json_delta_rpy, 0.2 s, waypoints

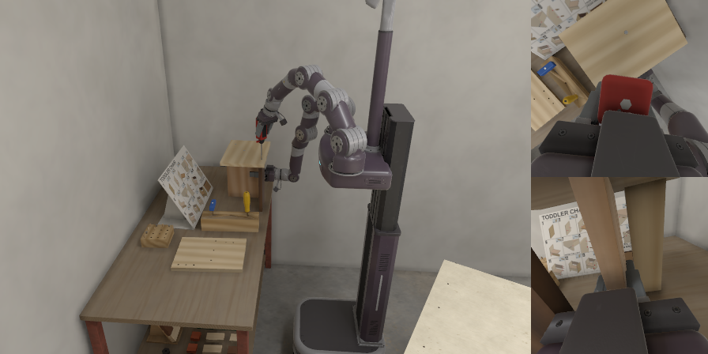R 481 -392 909, 100 -3 0, -3 -100 0, 22. L 414 -281 1185, 29 -29 -91, -72 -70 -1, 46. Base. Camera 244 1613 1908, 7 -89 -45, -100 -8 0

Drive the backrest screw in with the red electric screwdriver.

{"right": {"position": {"x": 0.9, "y": 0.1, "z": -0.2}, "rotation": {"roll": -0.4, "pitch": 0.1, "yaw": 1.0}, "grip": 0.00}, "left": {"position": {"x": -0.2, "y": 0.1, "z": -3.6}, "rotation": {"roll": 0.4, "pitch": -0.1, "yaw": -1.8}, "grip": 0.38}, "base": {"forward": 0.1, "left": 0.2, "turn_left": 0.0}}
